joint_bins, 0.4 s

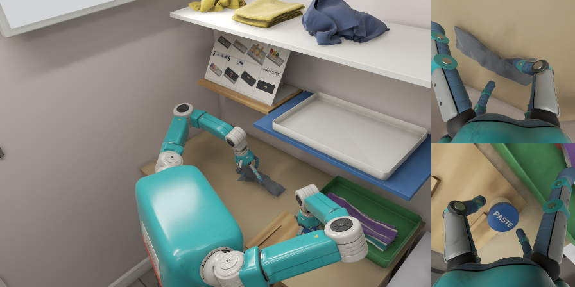R joints 107 47 -99 109 -87 62 -24, 463 -110 54, 16 6 -99, 28 -96 -1, 77, tips 0 -45 123, 94 0 111, 0 45 123, -95 0 110. L joints 77 78 -63 131 -99 81 -106, 421 270 95, 28 -2 -96, -96 -4 -28, 47, tips 0 30 123, 96 0 108, 0 -30 123, -92 0 112. Torso joints 304. Base. Camera -167 -798 1153, 30 75 -59, 90 -43 -8

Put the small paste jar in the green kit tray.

123 127 124 132 113 121 138 158 128 128 128 128 128 128 128 128 128 128 128 128 128 128 128 128 128 128 128 96 128 128 128 128 128 128 128 128 128 128 128 128 128 128 128 128
